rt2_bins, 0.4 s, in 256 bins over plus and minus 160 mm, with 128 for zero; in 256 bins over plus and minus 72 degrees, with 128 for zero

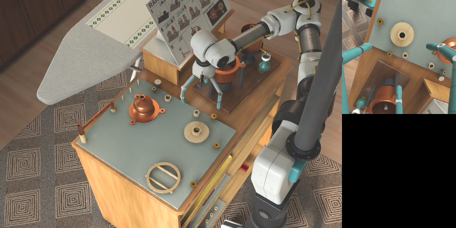R 436 -245 202, 1 0 -100, 99 -10 1, 140, tips 0 -76 200, 66 38 200, -66 38 200. Base. Camera -146 678 1615, 37 -45 -81, -81 -58 -4

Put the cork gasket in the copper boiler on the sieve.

0 124 199 102 127 128 131 50 128 128 128 128 128 128 128 128 128 128 128 128
